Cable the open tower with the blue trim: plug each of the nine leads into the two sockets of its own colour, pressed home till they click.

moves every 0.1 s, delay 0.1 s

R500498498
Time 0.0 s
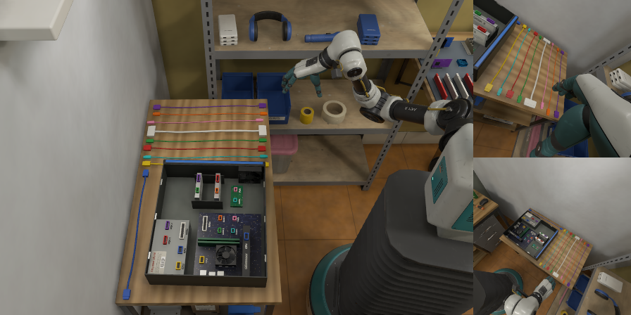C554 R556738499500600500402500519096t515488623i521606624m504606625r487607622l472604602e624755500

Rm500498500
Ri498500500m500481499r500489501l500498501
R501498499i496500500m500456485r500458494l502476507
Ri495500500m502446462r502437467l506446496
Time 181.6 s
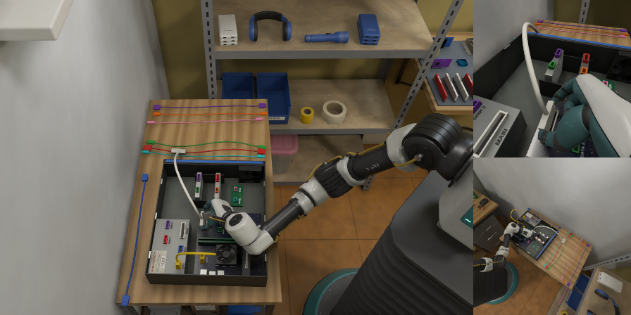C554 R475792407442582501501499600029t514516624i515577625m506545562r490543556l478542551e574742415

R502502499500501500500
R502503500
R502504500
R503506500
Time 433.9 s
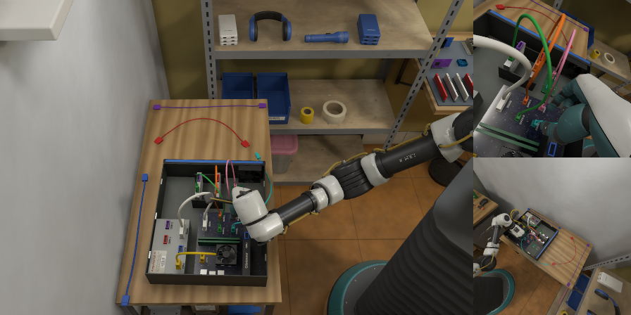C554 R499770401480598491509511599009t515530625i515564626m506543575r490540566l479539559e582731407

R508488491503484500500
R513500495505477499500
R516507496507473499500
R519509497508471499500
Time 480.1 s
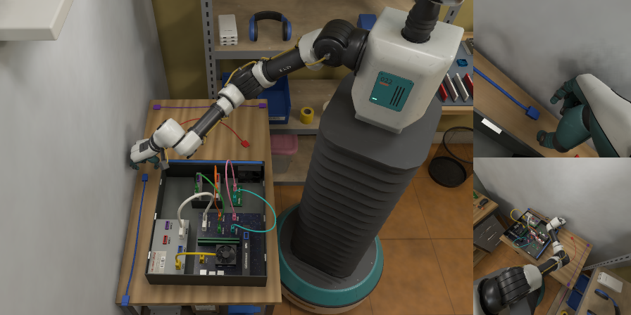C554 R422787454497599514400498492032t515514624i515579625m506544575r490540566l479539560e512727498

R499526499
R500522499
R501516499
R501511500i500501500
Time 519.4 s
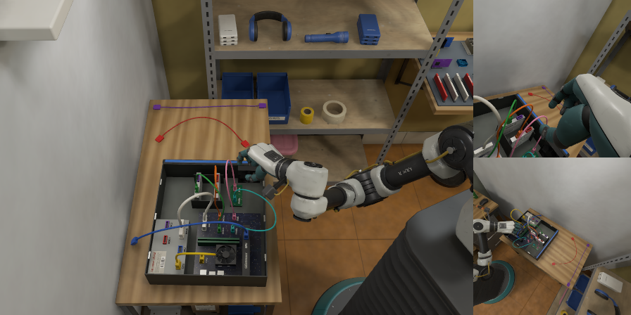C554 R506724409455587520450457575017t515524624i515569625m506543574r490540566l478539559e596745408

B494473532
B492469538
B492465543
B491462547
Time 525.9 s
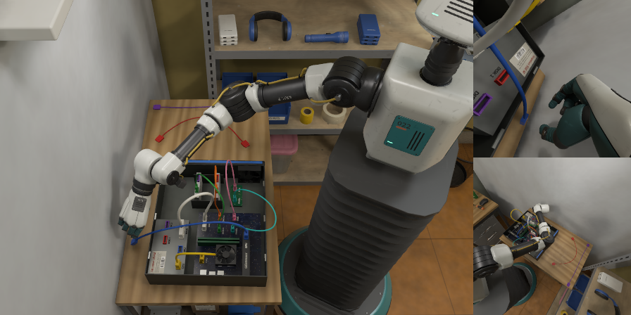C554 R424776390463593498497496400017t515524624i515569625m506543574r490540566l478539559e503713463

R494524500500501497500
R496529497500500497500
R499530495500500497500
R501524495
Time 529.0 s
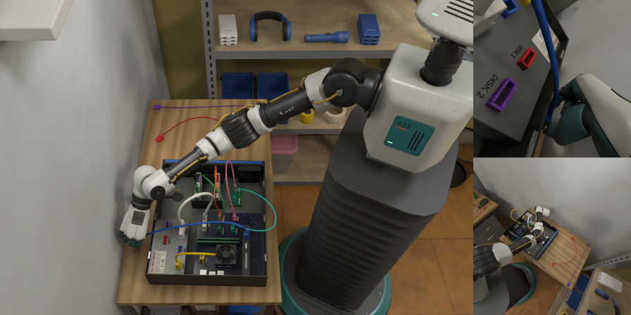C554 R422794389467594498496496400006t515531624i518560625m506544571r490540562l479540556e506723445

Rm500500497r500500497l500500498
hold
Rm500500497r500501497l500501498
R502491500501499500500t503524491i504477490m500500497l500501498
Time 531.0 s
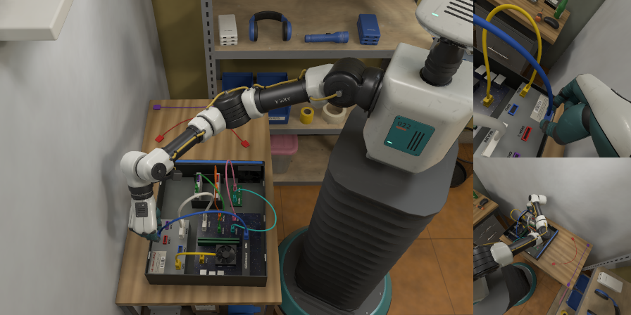C554 R447764379514599500500500400006t517531624i516560625m506545562r489543556l478542551e500712454

R513502497500500494500
R504499500
hold
hold
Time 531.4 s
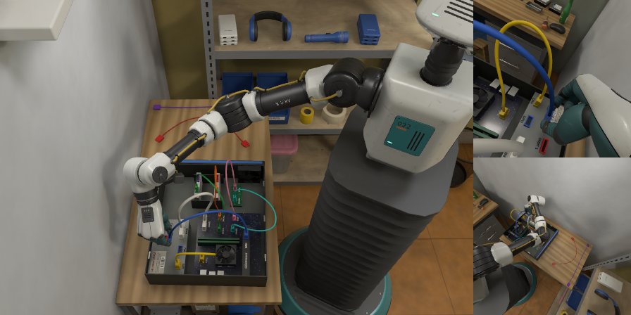C554 R453766378525597500500500400006t516532624i515560625m506545562r489543556l478542551e500714453

hold
hold
R501499500
hold
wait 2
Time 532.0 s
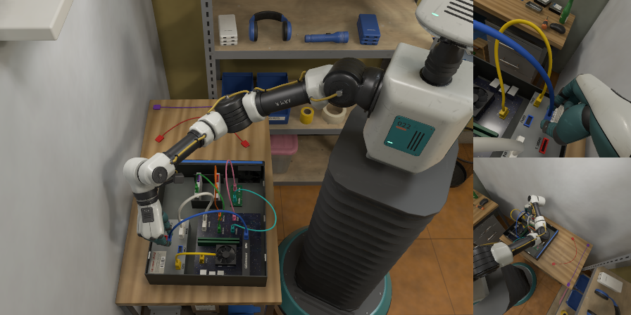C554 R453766378525597500500500400006t516532624i516560625m506545562r489543556l478542551e500714452

R504506499499500499500
R506514498497500497500
R508518498496500496500t501524490
R507516499496499496500
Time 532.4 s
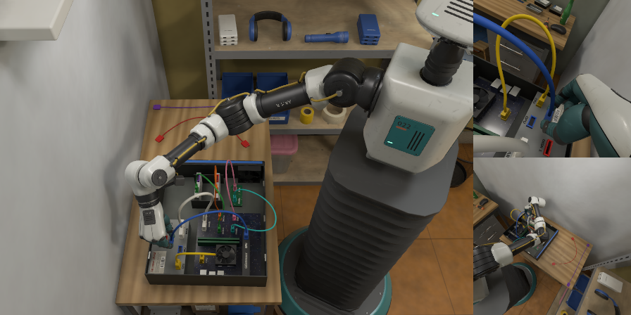C554 R454770377527596497500497400006t516532624i516560625m506545562r489543556l478542551e501715451

R506513499
R503507500
R502503500
hold
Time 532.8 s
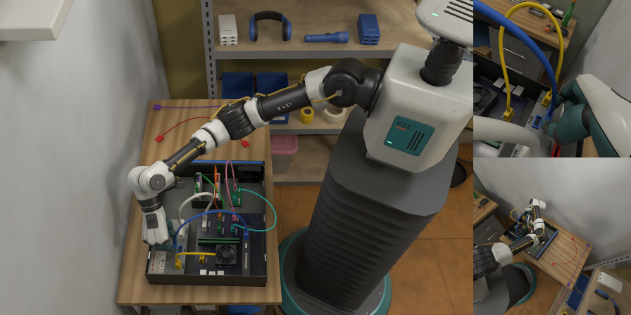C554 R456775377530595495501495400006t515532623i516560625m506545562r489543556l478542551e503718449

R501498500
hold
R502498501
R508501501500501500500
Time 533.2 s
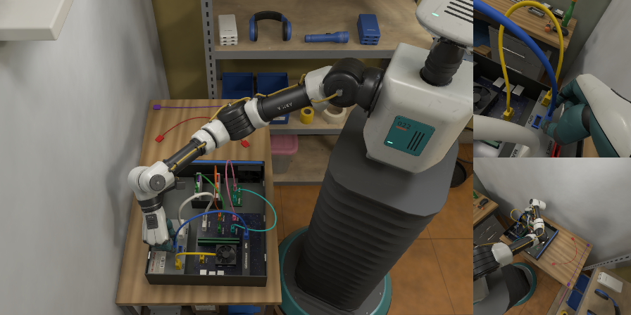C554 R456775377530595495501495400006t515532623i516560625m506545562r489543556l478542551e503718449

R513503501
R511502501500501500500
R506499500
hold
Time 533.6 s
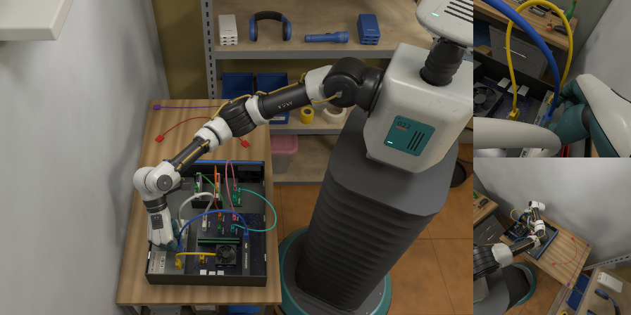C554 R459777377530595495499495400006t515532623i516560625m506545562r489543556l478542551e504718453

hold
R500500500
R500501500
R501502499
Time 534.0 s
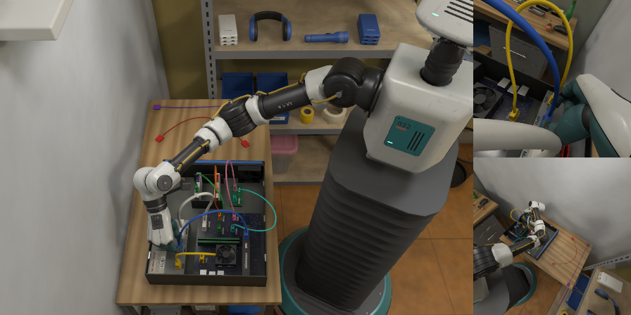C554 R459777377530595495499495400006t515532623i516560625m506545562r489543556l478542551e504719453

R502502499
R502503500
R501504500
R500504500
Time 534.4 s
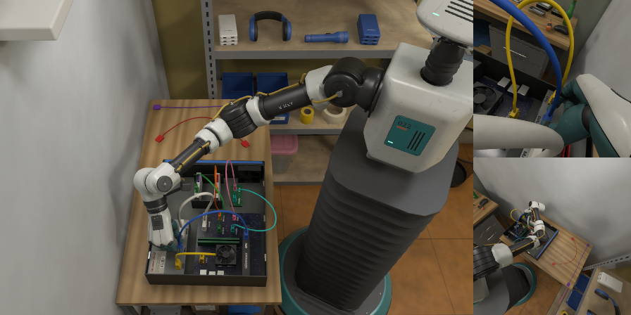C554 R459778377530595495499495400006t516531623i516560625m506545562r489543556l478542551e504719452

R500505500
hold
hold
R501505500
R501506500501500500500t502534485i506469484
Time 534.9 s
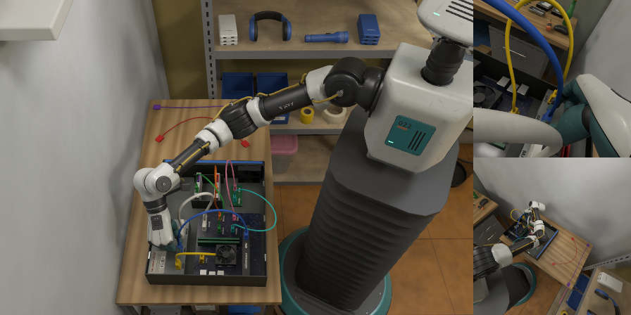C554 R459778377530595494499494400006t516531623i516559625m506545562r489543556l478542551e504719451

R501508500t503536483i507467482
R502510500
R502511500t502536483
R501511500
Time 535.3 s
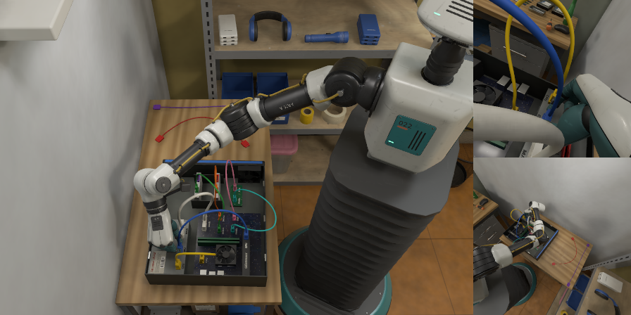C554 R459779377530595495500495400006t516531623i516559625m506545562r489543556l478542551e504720450

R501511501t503535483i507466481
R502512501
R502513501
R502513501
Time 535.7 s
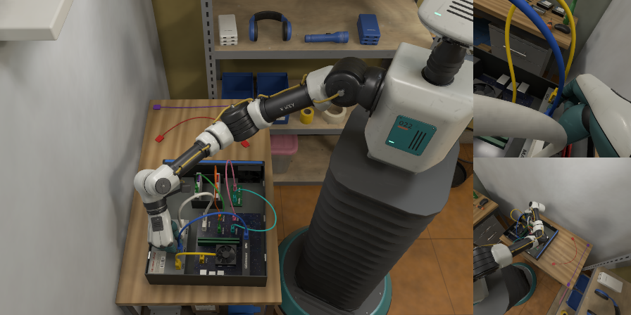C554 R458780377530595495500495400005t517532623i516560625m506545562r489543556l478542551e504720449

hold
hold
R502508501
R502503501
R502500501
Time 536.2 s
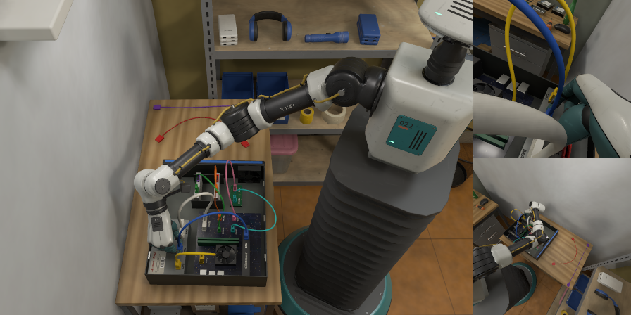C554 R458780377530595495500495400005t517532623i516560625m506545562r489543556l478542551e504720449

R502498501t502527489i505473487
Rt501510497i502490497
Rt500499500i500501500
Rt500497500i500503500
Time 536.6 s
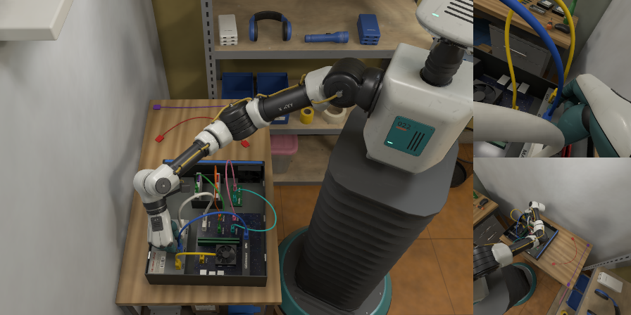C554 R458780377531595495500495400006t517531623i516560625m506545562r489543556l478542551e504720451

Rt500496500i499503500
Ri500502500
hold
Ri500501500m500500501r500500501l500500501
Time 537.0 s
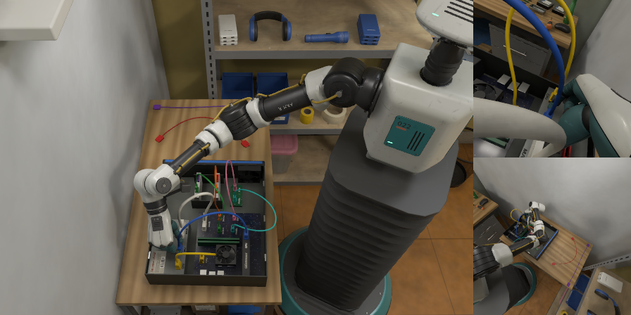C554 R459780377530595495500495400012t517528623i516564625m506545562r489543556l478542551e504720451

R501497500t499499501i499502500m500499505r500498504l501498503
R501494500m500498507r500499503l501497504
R501491500t499499501i500502500m500499507r500498506l500499504
R501486500i500501500r500500504l500500503
R501482500t499500500m500501504r500500504l500500503
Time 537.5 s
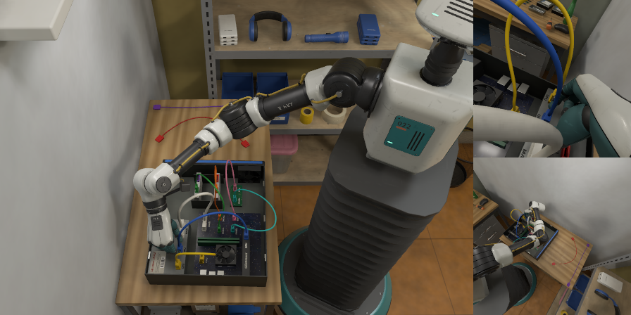C554 R458778377530595495499495400014t516526624i515567625m507543569r490541560l478540555e504719452

R495478500m500500502r500500502
R489476500m500500502r500500502
R485475500m500500502r500500502l501500501
R485475500
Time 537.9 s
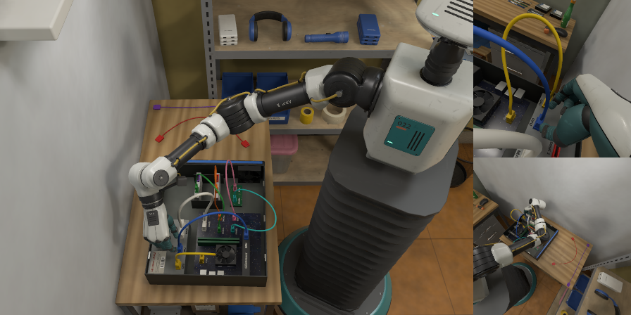C554 R456770377530595495499495400015t515526624i515568625m507543573r490541564l478540558e501715453

R485475500r500499501
R486477500l500499501
R492484500
hold
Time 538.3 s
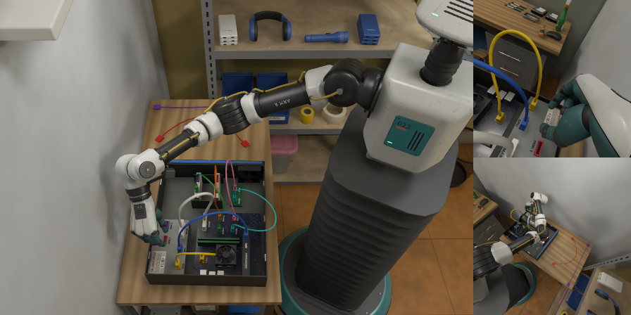C554 R449761377530595495500495400015t515526624i515568625m507544574r490540566l479539559e498712448

hold
hold
R498490504503501503500t500496500i500504500
R494481508505502506500
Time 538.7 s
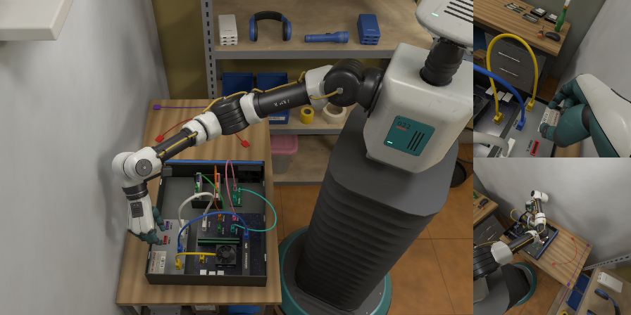C554 R448760377530595496499496400015t515526624i515568625m507544574r490540566l478539560e498711448

R491469512508504509500
R493463513509504511500
R496463510508503511500
R500471506506502509500
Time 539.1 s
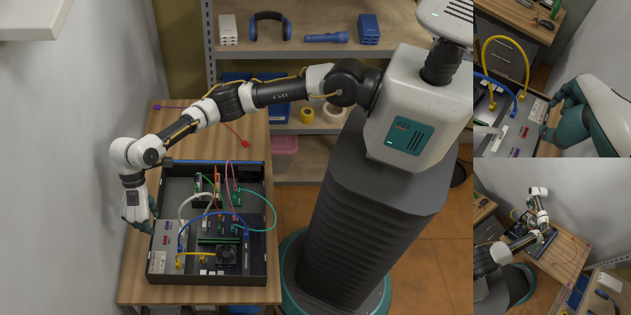C554 R444748382517598505495506400020t515522624i515572625m507544574r490540566l478539560e496705455

R502483503504501505500
R502493501
hold
hold
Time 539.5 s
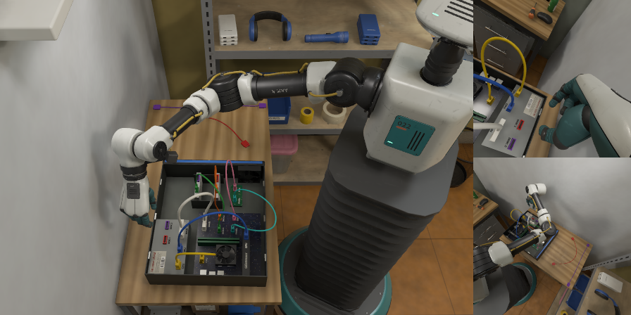C554 R444742384511599510493510401020t515522624i515572625m507544574r490540566l478539560e495699459

B498499500
B493497500
B486493501
B478489502
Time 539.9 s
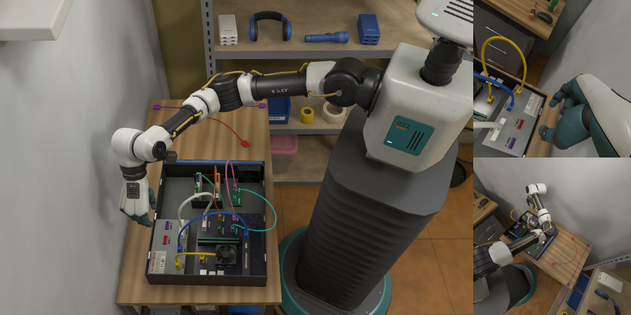C554 R444742384511599510493511401020t515522624i515572625m507544574r490540566l478539560e495699460

B472485502
B466482502
B462480502
B460479502
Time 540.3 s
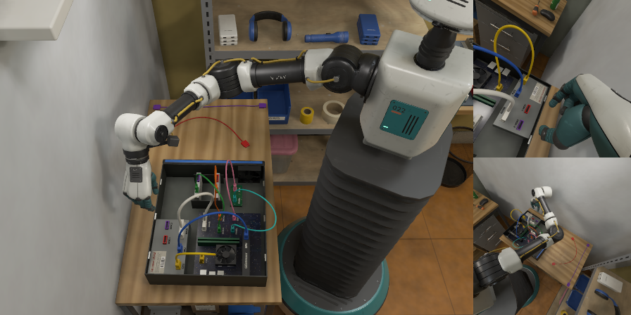C554 R444742398511599510494510401020t515522624i515572625m507544574r490540566l478539560e494699472

B459479502
B459479502
B461480502
B464482502
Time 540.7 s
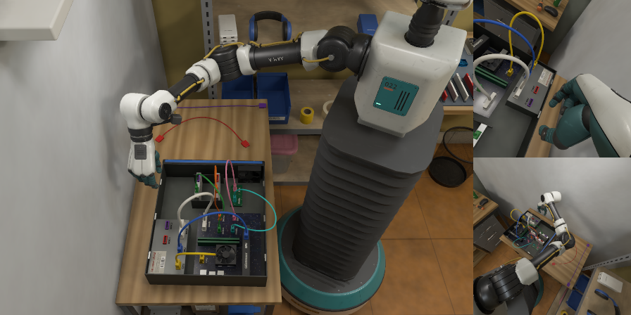C554 R444742416511599510494510401020t515522624i515572625m507544574r490540566l478539560e494699490

B470484502
B476487502
B482491501
B490495501
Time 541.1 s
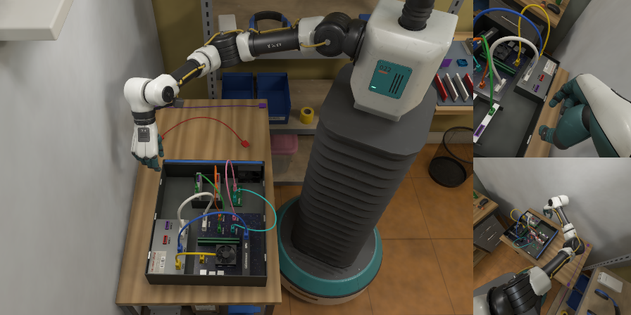C554 R444742430511599509495510401020t515522624i515572625m507544574r490540566l478539560e493699504

hold
hold
hold
hold
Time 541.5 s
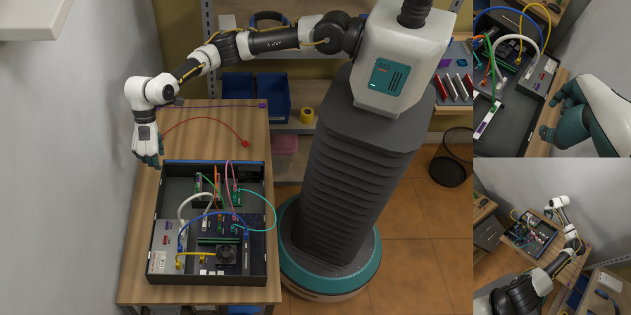C554 R444742430511599510495510401020t515522624i515572625m507544574r490540566l478539560e493700506

hold
hold
hold
hold
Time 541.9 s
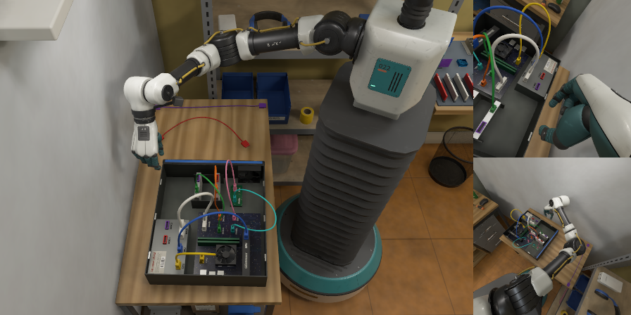C554 R443742430511599510495510401020t515522624i515572625m507544574r490540566l478539560e493699507

hold
R505503502501503496500
R509508506503507492500
R514514511505511487500
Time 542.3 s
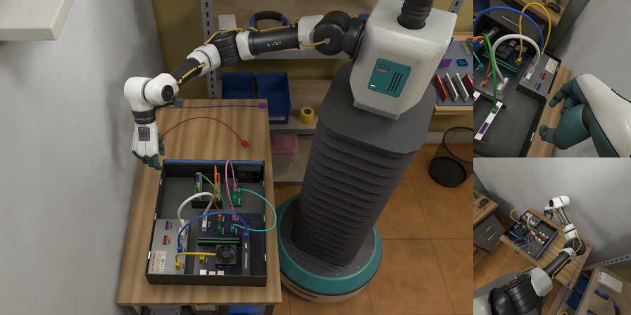C554 R445743431515598510492511401020t515522624i515572625m507544574r490540566l478539560e493699507

R518518514507514484500
R522520516509517481500
R523521517510519480500
R523520518511520480500
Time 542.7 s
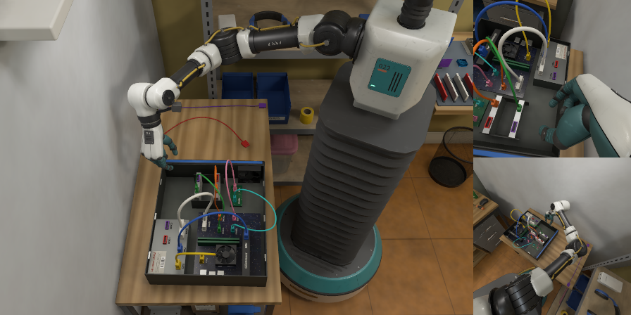C554 R453751437540590515476526406020t515522624i515572625m507544574r490540566l478539560e494699509

R522519518512520480500
R522517518513520480500
R522516518513520481500
R521515518514520482500
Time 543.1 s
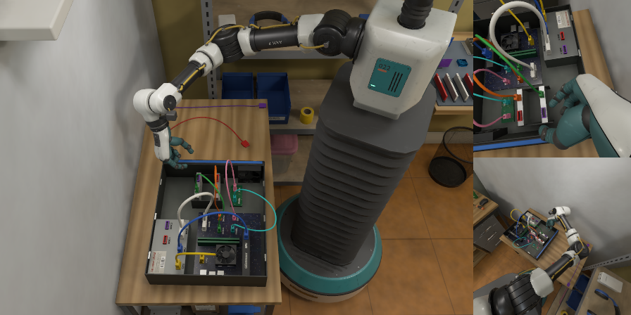C554 R462759444568572513462550422020t515522624i515572625m507544574r490540566l478539560e495700513

R520513518515520483500
R520513518515521482500
R519512518515520483500
R518511518516520484500
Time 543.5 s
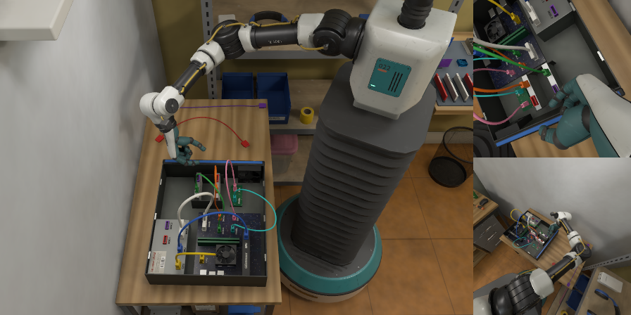C554 R471764451586551503458574447020t515522624i515572625m507544574r490540566l478539560e496699516

R518511519517520484500
R517510519518520484500
R517509519518519485500
R517509519519519485500
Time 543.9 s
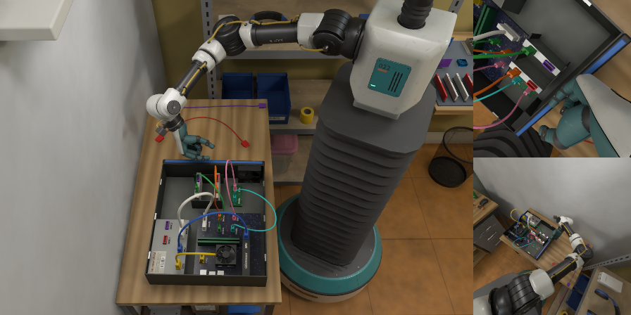C554 R478769458594531487467592479020t515522624i515572625m507544574r490540566l478539560e497698520

R516508519519519486500
R516508519520519486500
R515507519520518487500
R515507519520518486500
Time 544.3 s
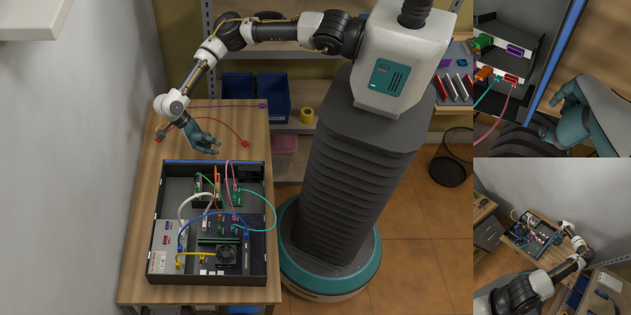C554 R484772466593518468485598513020t515522624i515572625m507544574r490540566l478539560e497696522

R514506520521518487500
R514506521522518487500
R514505521522517487500
R514505521522517487500
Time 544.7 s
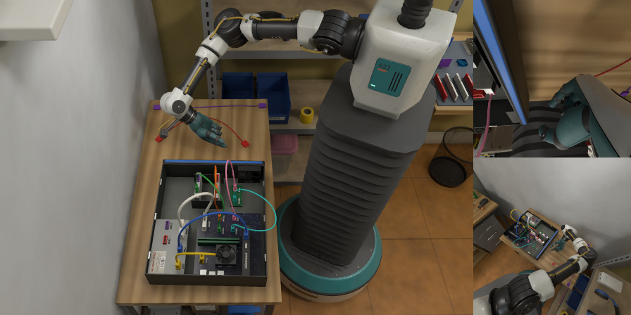C554 R489775474585514449511590542020t515522624i515572625m507544574r490540566l478539560e498694525

R514504521522516488500
R514503521523516488500
R514503521523516488500
R514502522524516488500
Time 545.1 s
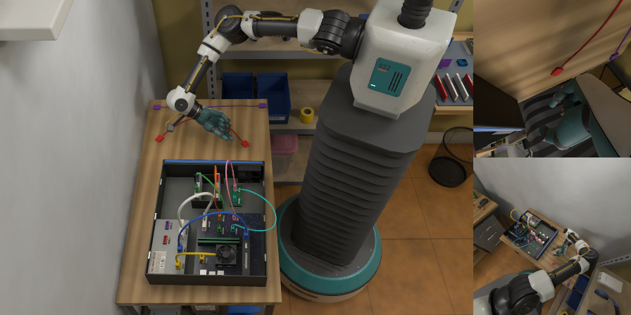C554 R493778482574519435537569562020t515522624i515572625m507544574r490540566l478539560e499692527

R514501522524515488500
R514500522524514488500
R514500522524514488500
R514499523524514488500
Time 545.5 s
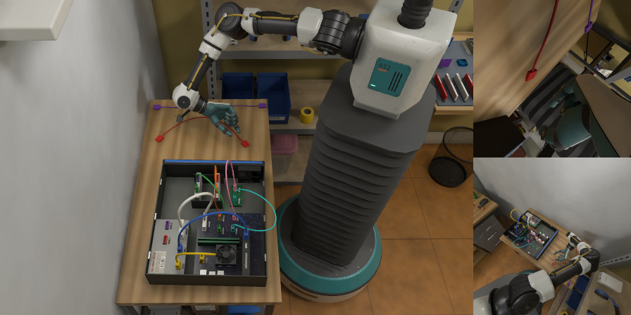C554 R498780491563531429561537570020t515522624i515572625m507544574r490540566l478539560e499690528

R514500523524514489500
R513504519522512490500
R512508514519510492500
R510513506511506495500
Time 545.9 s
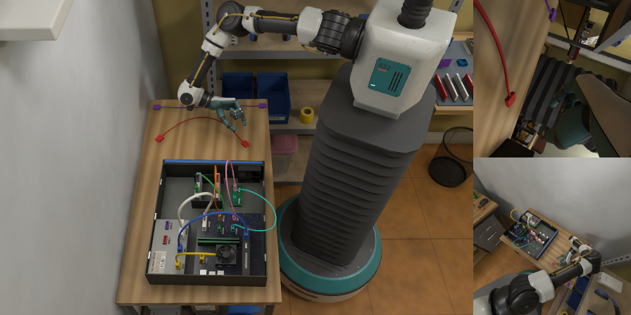C554 R503782500555546430577505564020t515522624i515572625m507544574r490540566l478539560e500690530

R507515499504502498500
R505510495
hold
hold
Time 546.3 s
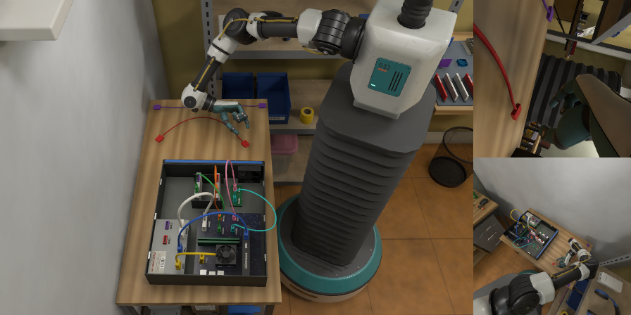C554 R505788501554548431579498561020t515522624i515572625m507544574r490540566l478539560e505699533

hold
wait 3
R501498498
hold
hold
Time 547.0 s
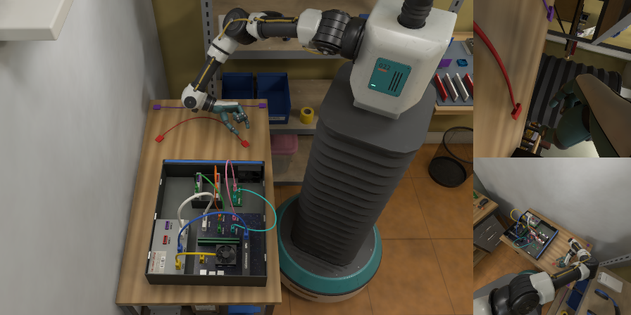C554 R505788500554548431579498561020t515522624i515572625m507544574r490540566l478539560e505698533

hold
R500504498t500503500i500497500
R500512498501500500500t501509499i501492499m500500498r500501498l501501498
R501519496t500504500i500497500m499500500r500501500l501500500
R503523495t500498500i500502500
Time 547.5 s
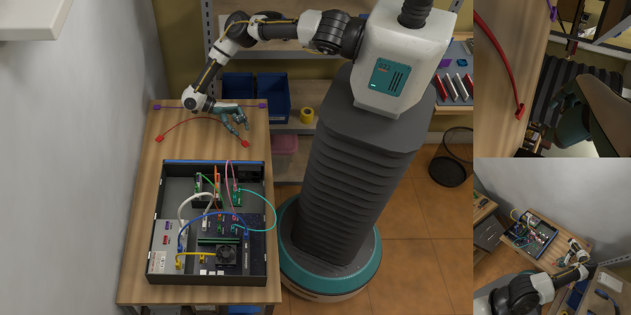C554 R505790500554548431579498561015t515526624i516568625m507544574r490540566l478539559e507703533

R505522494501500501500m500500501r500500501
R505519494i499502500
R504513495
R504509496
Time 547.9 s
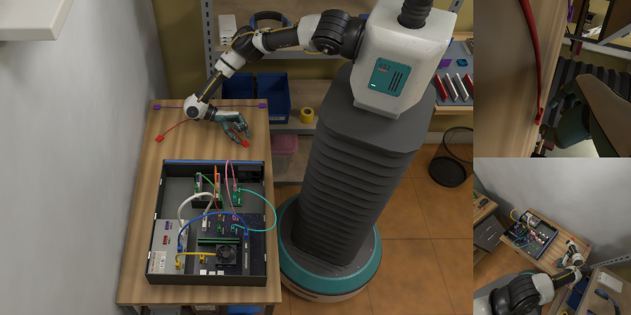C554 R506800499554549432579498561018t515524624i516570625m506544574r490540566l479539559e512715529

R503504498
R501501499
hold
hold
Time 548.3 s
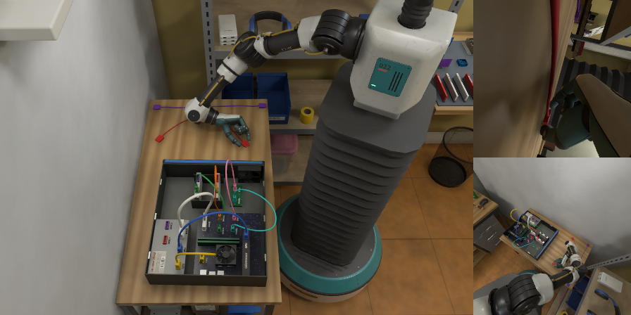C554 R506803498554549432579498561018t513524624i515570625m506544574r490540566l479539559e514718528

Rt503499501
Rt504499501i501501500
Rt503504501i501495501
Rt503505500i501496500
Rt502506500i500494500
R502500498t502507500i501492500
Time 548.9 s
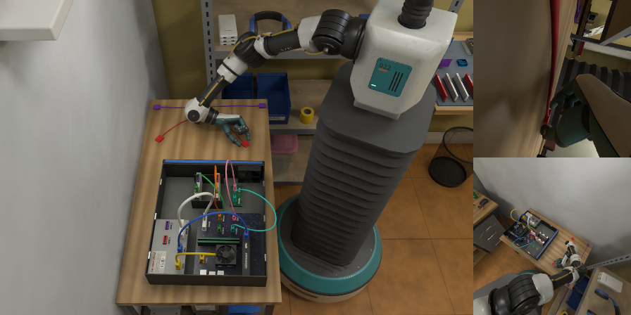C554 R506803498554549432579498561016t513525625i514569626m506544574r490540566l479539559e514718528

R501500498500500500500
Rt502506500i501490499
Rt502507500i502488499
Rt502505499i501490498
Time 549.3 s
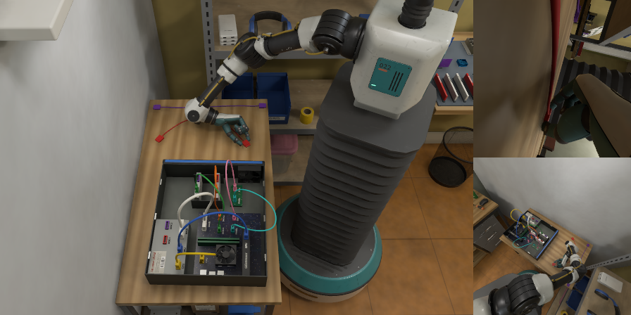C554 R506802498555549432579497562010t513530625i514567627m506544574r490540566l479539559e514718527

Rt502509497i502486496m500500498r500500498l500501498
R501500497t503512496i503483495m500500497r500500497l500500497
Ri503484495m500500497r500500497l501500497
Rt503512497i503483495m500500497r500500497l501500498
